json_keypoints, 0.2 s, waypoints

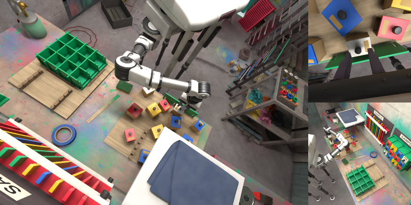R 304 448 1015, 1 0 -100, 36 -93 0, 36. Base. Camera 748 466 1753, -38 -16 -91, -78 59 22
{"arm": {"points": [302.7, 448.0, 1134.5, 293.4, 474.7, 1014.6, 313.7, 422.2, 1014.5]}, "base": [0.0, 0.0, 0.000]}

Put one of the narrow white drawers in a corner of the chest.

{"arm": {"points": [297.9, 456.7, 1134.5, 288.5, 484.2, 1014.8, 308.7, 431.7, 1014.3]}, "base": [0.1, 0.0, 0.000]}
